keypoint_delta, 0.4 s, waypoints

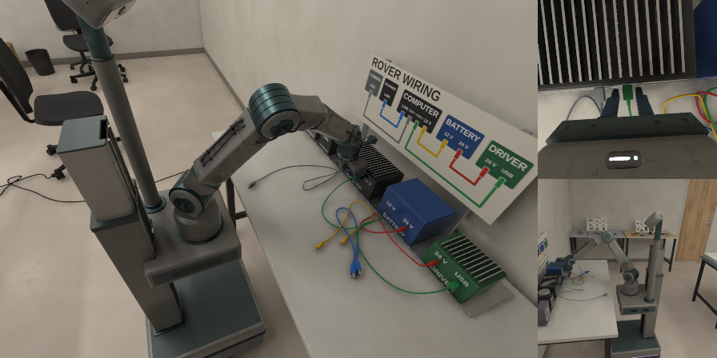R 354 679 782, 37 92 15, 37 0 -93, 29. Base. Camera 1540, 3 67 74, 100 -4 0

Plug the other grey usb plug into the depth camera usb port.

R474477502511501481498499488 B500500500
